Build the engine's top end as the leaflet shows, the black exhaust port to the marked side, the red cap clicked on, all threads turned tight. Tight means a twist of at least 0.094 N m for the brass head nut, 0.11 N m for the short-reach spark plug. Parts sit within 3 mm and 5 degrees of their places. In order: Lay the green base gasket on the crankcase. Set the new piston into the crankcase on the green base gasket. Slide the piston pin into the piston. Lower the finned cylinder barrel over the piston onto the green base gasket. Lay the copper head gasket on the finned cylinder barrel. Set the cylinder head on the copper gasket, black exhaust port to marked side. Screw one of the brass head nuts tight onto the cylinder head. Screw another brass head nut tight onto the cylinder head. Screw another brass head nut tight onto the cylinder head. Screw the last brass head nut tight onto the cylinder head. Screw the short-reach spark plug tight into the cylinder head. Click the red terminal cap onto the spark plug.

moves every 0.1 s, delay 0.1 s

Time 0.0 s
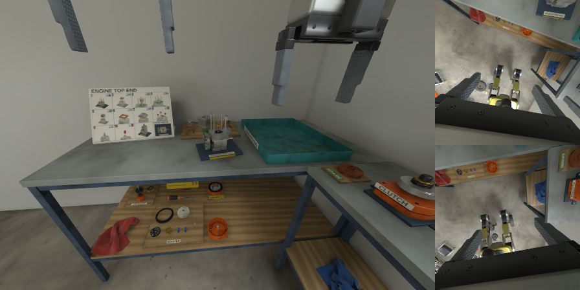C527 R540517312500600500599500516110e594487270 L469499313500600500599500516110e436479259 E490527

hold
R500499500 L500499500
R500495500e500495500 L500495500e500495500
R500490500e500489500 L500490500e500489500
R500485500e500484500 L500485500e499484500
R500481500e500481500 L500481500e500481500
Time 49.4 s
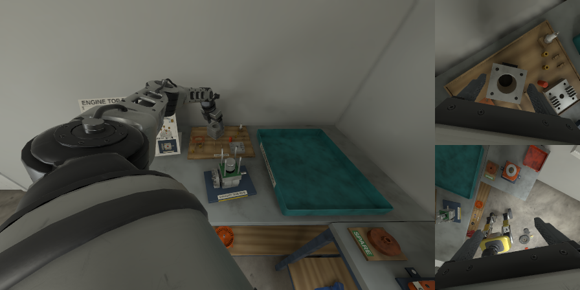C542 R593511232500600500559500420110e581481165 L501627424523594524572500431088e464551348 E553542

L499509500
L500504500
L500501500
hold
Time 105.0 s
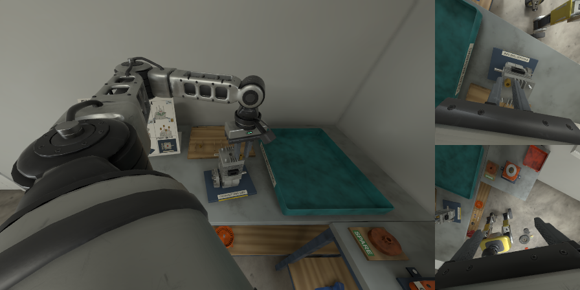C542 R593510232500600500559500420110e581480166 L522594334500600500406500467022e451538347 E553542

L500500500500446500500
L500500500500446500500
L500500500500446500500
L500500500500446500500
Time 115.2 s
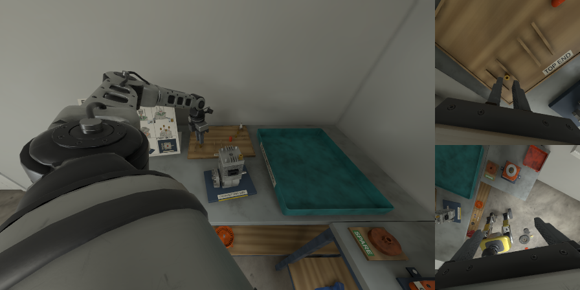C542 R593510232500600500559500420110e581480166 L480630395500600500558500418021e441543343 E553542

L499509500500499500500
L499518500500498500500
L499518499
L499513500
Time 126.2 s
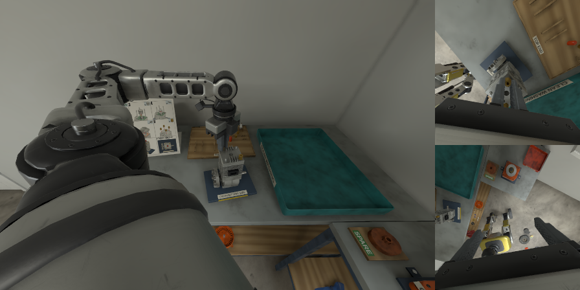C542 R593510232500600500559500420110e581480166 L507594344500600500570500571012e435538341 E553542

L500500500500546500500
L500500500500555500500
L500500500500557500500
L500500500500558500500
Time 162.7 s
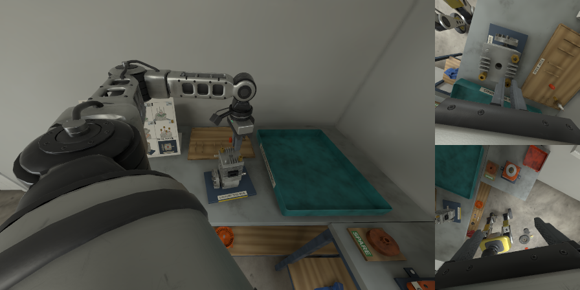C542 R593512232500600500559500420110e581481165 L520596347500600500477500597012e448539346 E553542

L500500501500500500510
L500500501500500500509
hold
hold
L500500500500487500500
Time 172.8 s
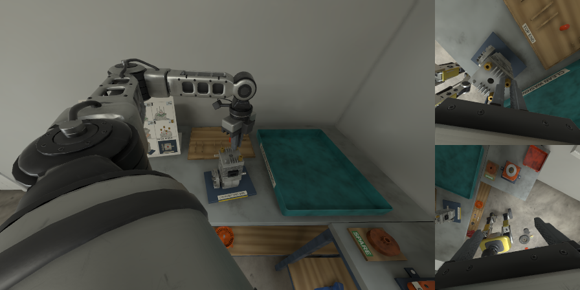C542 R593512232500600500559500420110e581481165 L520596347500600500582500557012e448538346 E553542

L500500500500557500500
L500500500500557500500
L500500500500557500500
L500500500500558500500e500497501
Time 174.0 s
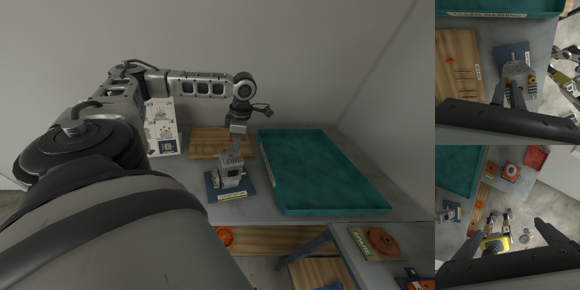C542 R593512232500600500559500420110e581481165 L520596347500600500468500405012e448538346 E553542

L499500501501558500500
L499500502501558500500
L499500502500557500500
L499500502500557500500
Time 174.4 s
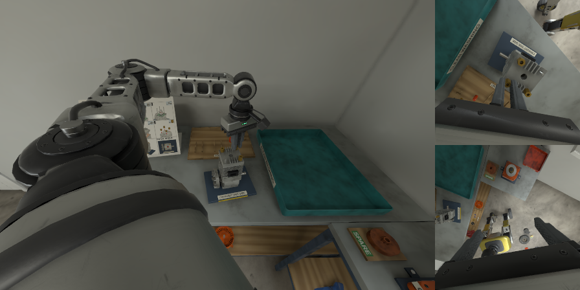C542 R593512232500600500559500420110e581481165 L520596347500600500407500464012e448538346 E553542

L500500502501557500500e500497501
L500500502501557499500
L500500502500557499500
L500500502500557500500
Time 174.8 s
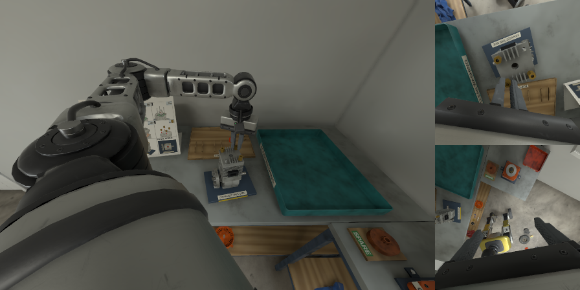C542 R593512232500600500559500420110e581481165 L520596347500600500412500548012e448538346 E553542

L500500502500557500500
L501500502500544500500
L501500501500521499500
hold
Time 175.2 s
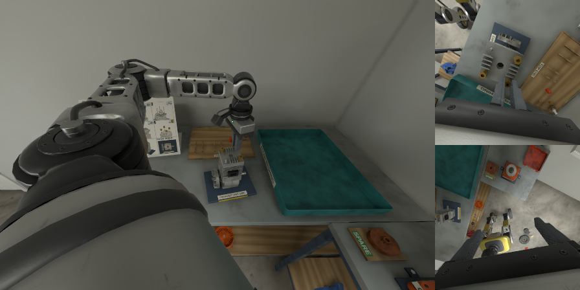C542 R593512232500600500559500420110e581481165 L519596347499600500473500596012e448539346 E553542

hold
L501500501501500500510
hold
hold
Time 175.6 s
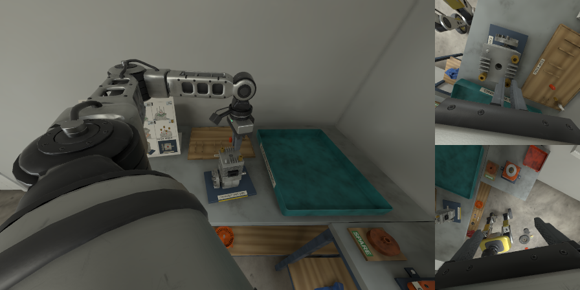C542 R593512232500600500559500420110e581481165 L519596347500600500478500597014e448539346 E553542

hold
L500500500500496500500
L500499500500477500500
L500499500500457500500e499496501
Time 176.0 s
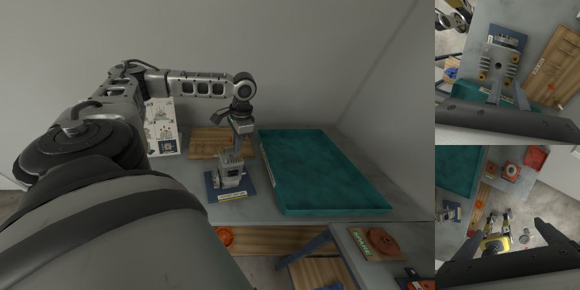C542 R593512232500600500559500420110e581481165 L520596347500600500471500596022e448539346 E553542

L500500500500448500500
L500500500500446500500
L500500500500446500500
L500500500500446500500
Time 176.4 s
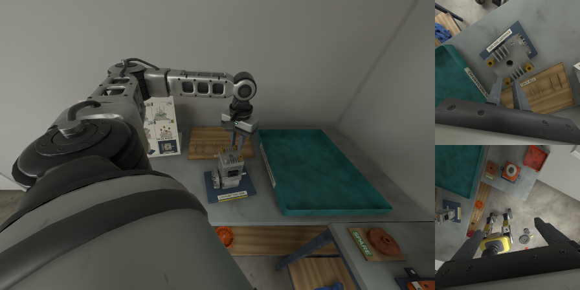C542 R593512232500600500559500420110e581481165 L520596347500600500417500556022e448538346 E553542

L500500500500446500500
L500500500500446500500
L500500500500446500500
L500500500500446500500e500497501
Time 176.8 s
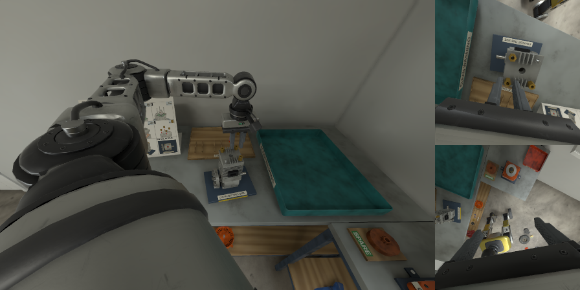C542 R593512232500600500559500420110e581481165 L520596347500600500403500477022e448539346 E553542

L500500500500446500500
L500500500500446500500
L499500500500446500500
L500500500500446500500
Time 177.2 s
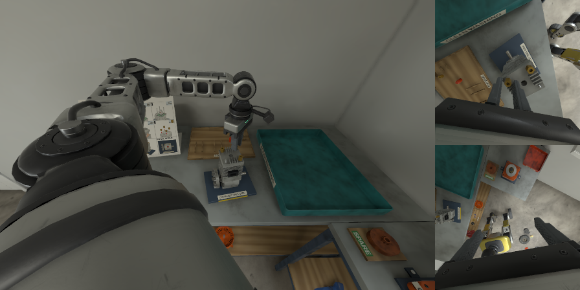C542 R593512232500600500559500420110e581481165 L520596347500600500450500413022e447538346 E553542

L500500500500446500500
L500500500500446500500
L500500500500446500500e500497501
L500500500500446500500
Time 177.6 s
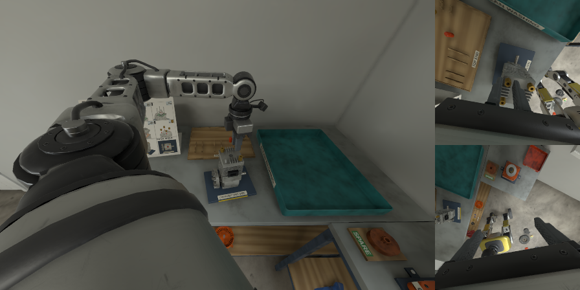C542 R593512232500600500559500420110e581481165 L520596347500600500530500405022e447539346 E553542

L500500500500446500500
L500500500499446500500
L500500500500446500500
L500500500500446500500
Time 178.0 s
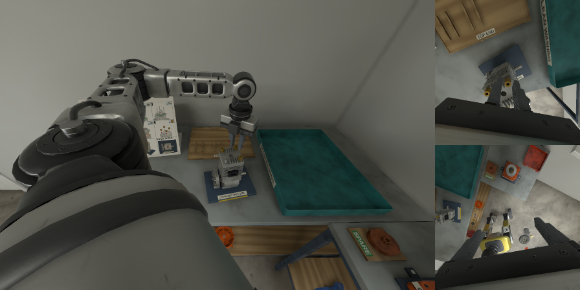C542 R593512232500600500559500420110e581481165 L520596347500600500590500457022e447538346 E553542

L500500500500446500500
L500500500500447500500e501497501
L500500500500452500500
L500500500500461500478
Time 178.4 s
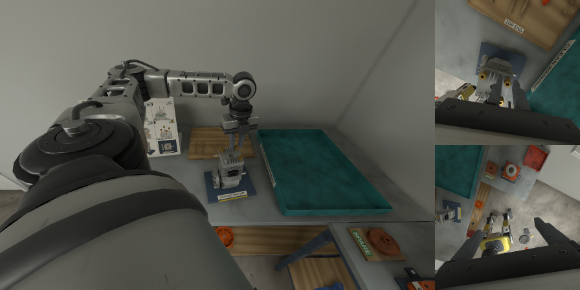C542 R593512232500600500559500420110e581481165 L519596347500600500593500537022e447538346 E553542

L500500500500477500500
hold
L500500500500499500500
hold
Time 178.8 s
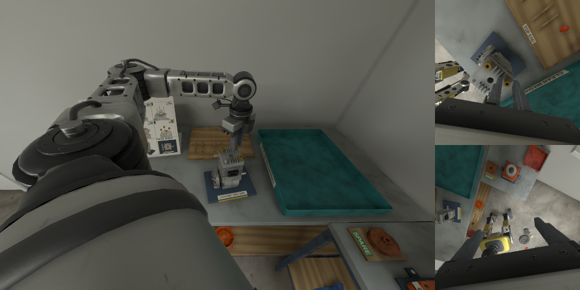C542 R593512232500600500559500420110e581481165 L520596347500600500573500568021e447538346 E553542

hold
L500500500500504500500
L500500500500524500500
L500500500500546500500
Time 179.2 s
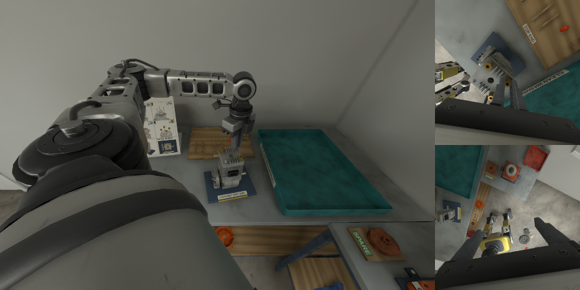C542 R593512232500600500559500420110e581481165 L519596347500600500574500567012e447538346 E553542

L500500500500556500500
L500500500500557500500
L500500500500557500500
Re500500500 L500500500500557500500e500497500
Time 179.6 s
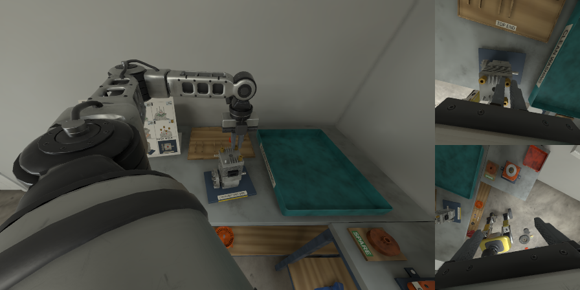C542 R593512232500600500559500420110e581481165 L520596347500600500599500485012e447539346 E553542

L500500500500557500500
L499500500500557500500
L499500500500558500500
L499500500500558500500
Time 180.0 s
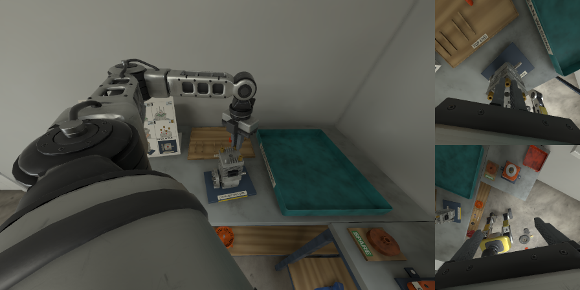C542 R593512232500600500559500420110e581481165 L520596347500600500561500421012e447538346 E553542

L499500500500557500500
L499500501500557500500e501497501
L499500501500557501500
L499500501500557501500
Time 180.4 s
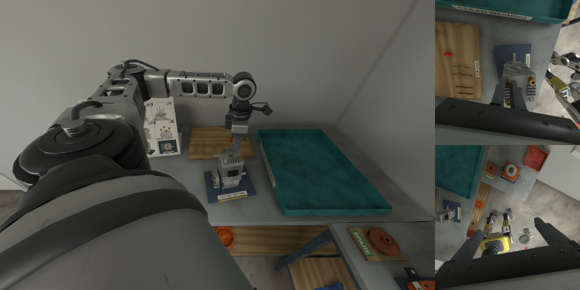C542 R593512232500600500559500420110e581481165 L520596347500600500478500402012e447538346 E553542

L499500501500557500500
L499500501500557500500
L499500502500557500500
L499500502500557500500
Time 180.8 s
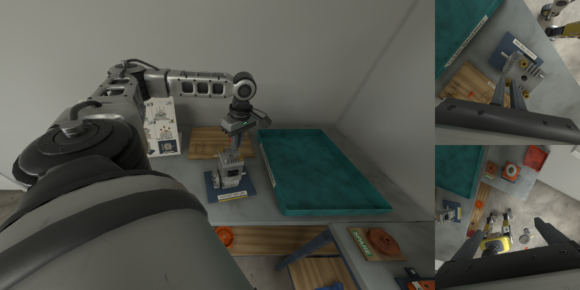C542 R593512232500600500559500420110e581481165 L520596347500600500407500463012e447539346 E553542

L500500502501557500500e501497501
L500500502501557500500
L500500502500557500500
L500500502500558499500
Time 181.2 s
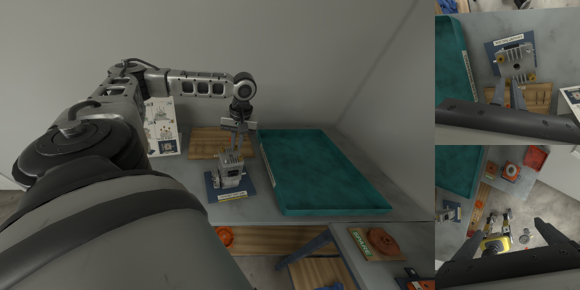C542 R593512232500600500559500420110e581481165 L520596347500600500407500538012e448538346 E553542

L500500502500558499500
L500500502501553499500
L501500501501533500500
hold
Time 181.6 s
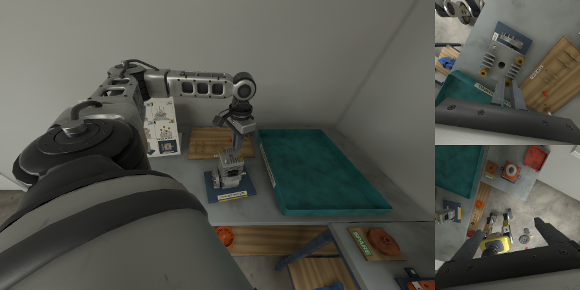C542 R593512232500600500559500420110e581481165 L519596347500600500468500595012e447539346 E553542

hold
hold
L501500501500500499510
hold
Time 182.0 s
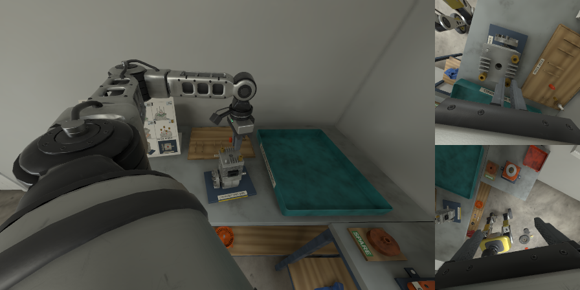C542 R593512232500600500559500420110e581481165 L520596347500600500477500597012e448539346 E553542

hold
hold
L500500500500487500500
L500500500500464500500e501497501
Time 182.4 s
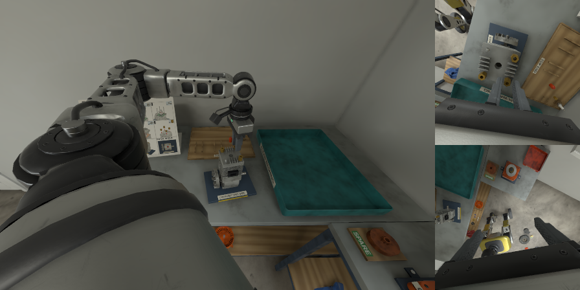C542 R593512232500600500559500420110e581481165 L520596347500600500475500597022e447539346 E553542

L500499500500448500500
L500499500500444500500
L499500500500443501500
L500500500500443500500
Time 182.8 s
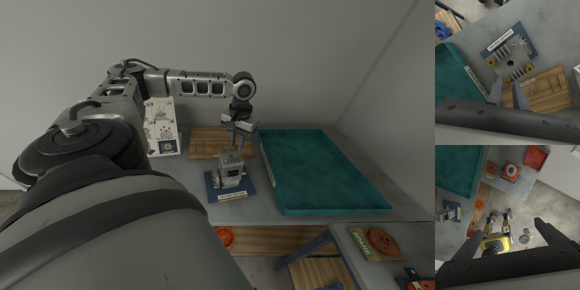C542 R593512232500600500559500420110e581481165 L520596347500600500415500553022e447538346 E553542

L500500500500443500500
L500500500500443500500e499497501
L500500500500444500500
L500500500500444500500
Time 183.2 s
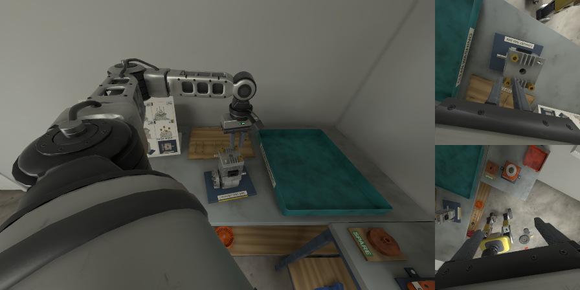C542 R593512232500600500559500420110e581481165 L520596347500600500409500460022e447538346 E553542

L499501500500443500500
L500500500500443500500
L500500500500443500500
L500500500500443500500
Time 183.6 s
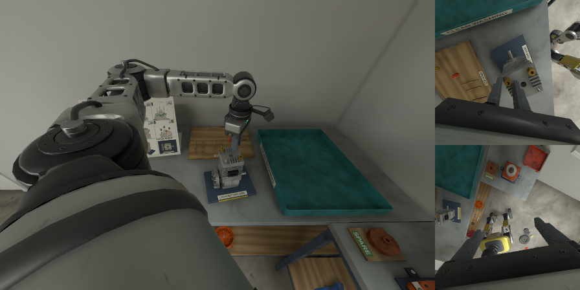C542 R593512232500600500559500420110e581481165 L520596347500600500461500408022e447539346 E553542

L500500500500443500500e500497501
L500500500500444500500
L501500500500444500500
L500500500500443500500
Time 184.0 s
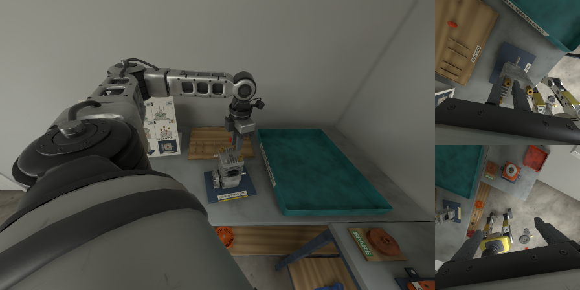C542 R593512232500600500559500420110e581481165 L520596347500600500554500416022e448538346 E553542

L500500500500447500500
L500500500500454500500
L500500500500468500478
L500500500500486500500
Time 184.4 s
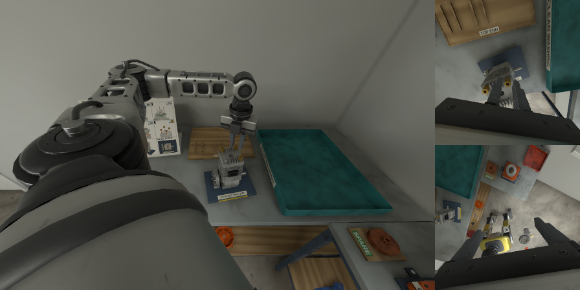C542 R593512232500600500559500420110e581481165 L520596347500600500594500465020e448539346 E553542

hold
L500500500500500500500
L500500500500512500500
L500500500500534500500e499496501
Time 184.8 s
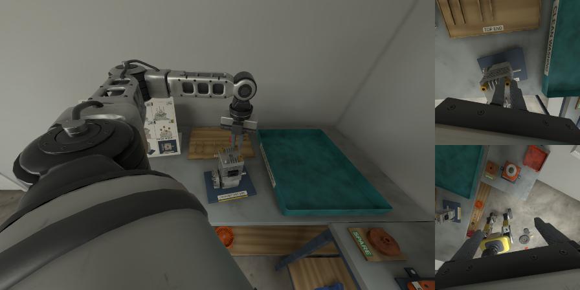C542 R593512232500600500559500420110e581481165 L520596347500600500595500469012e448539346 E553542

L499500500500549500500
L499500500500553500500
L499500500500554500500
L499500500500554500500
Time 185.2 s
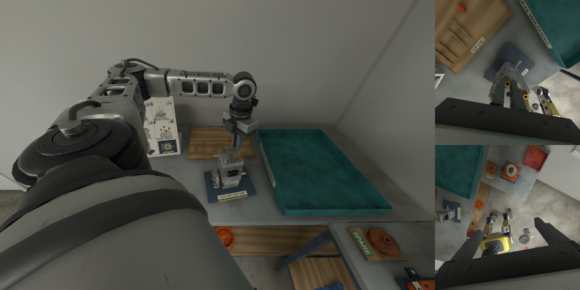C542 R593512232500600500559500420110e581481165 L520596347500600500551500414012e447538346 E553542

L499500500500553500500
L499500501500553500500
L499500501500554500500
L499500501500554501500e499497501
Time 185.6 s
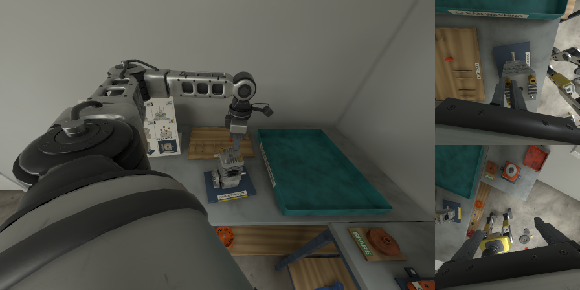C542 R593512232500600500559500420110e581481165 L520596347500600500472500404012e447539346 E553542

L499500501500554501500
L499500501500553500500
L499500501500553500500
L499500502500554500500
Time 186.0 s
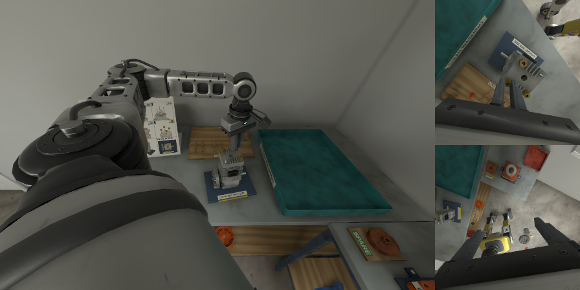C542 R593512232500600500559500420110e581481165 L520596347500600500411500455012e447538346 E553542

L499500502501542500500
L500500502501520500500
hold
hold
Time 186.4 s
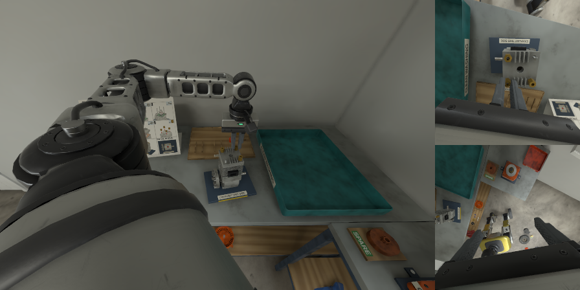C542 R593512232500600500559500420110e581481165 L520596347500600500400500503012e447539346 E553542

L500500502500513500500
L500500502500528500500
L500500502501533500500e500497501
L500500502501534500500
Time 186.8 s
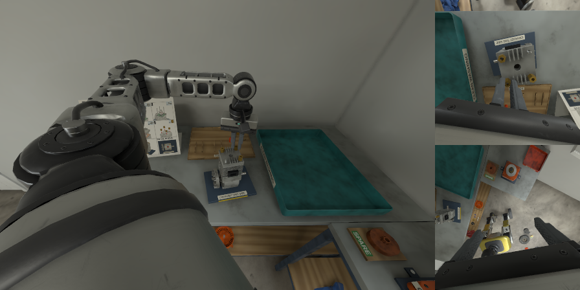C542 R594512232500600500559500420110e581481165 L520596347500600500407500536012e448538346 E553542

L500500502500534500500
L500500502500532500500
L500500501501520500500
L500500501501508500500
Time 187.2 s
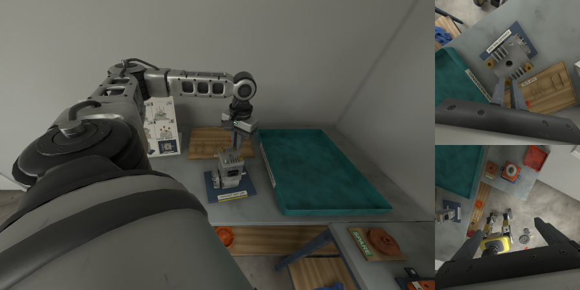C542 R593512232500600500559500420110e581481165 L520596347500600500428500569013e447538346 E553542

hold
hold
L500500501500500500510
L500500501500500500509
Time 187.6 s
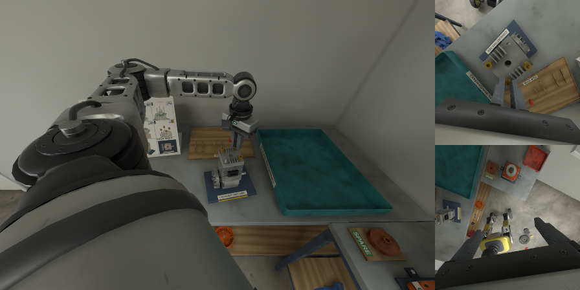C542 R593512232500600500559500420110e581481165 L520596347500600500430500572013e448538346 E553542

hold
hold
L500498500
L501490503503498499500
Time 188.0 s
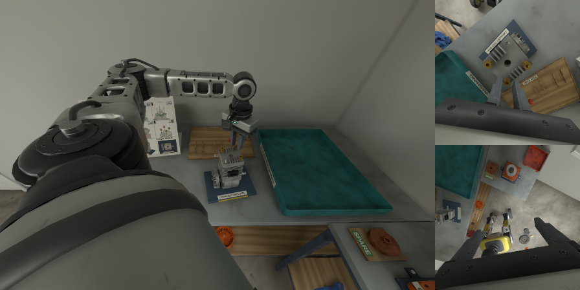C542 R593512232500600500559500420110e581481165 L520596347500600500430500572022e447538346 E553542

L502483510507494498503
L505492529511490496500
L509506547513488495500
L510516554511490496500
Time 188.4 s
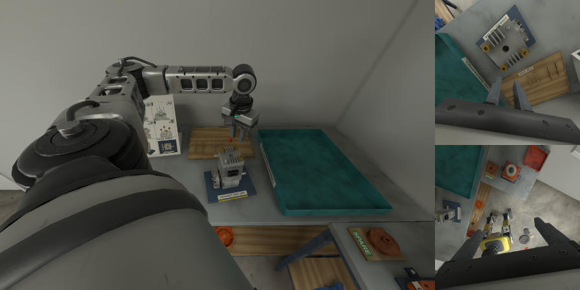C542 R593512232500600500559500420110e581481165 L521592356504599513423495563025e447537346 E553542

L510520554509492496500
L509521553509493496500e513503504
L509522552509493496500
L510522552509493495500
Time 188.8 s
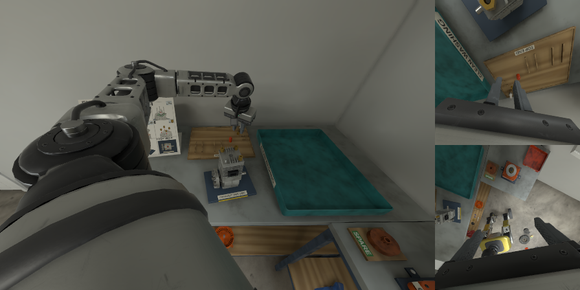C542 R594512232500600500559500420110e581481165 L526600380507596527415492552025e452539347 E553542

L510523552509493494500
L510523552509493494500
L509524551508493494500
L509526549509493494500
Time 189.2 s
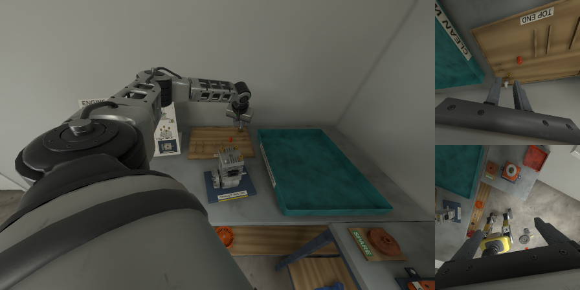C542 R593511232500600500559500420110e581481165 L530610402511591539409493541025e460543348 E553542

L509529547510492493500
L509531541510492493500
L507531534509493493500
L504527521506496495500
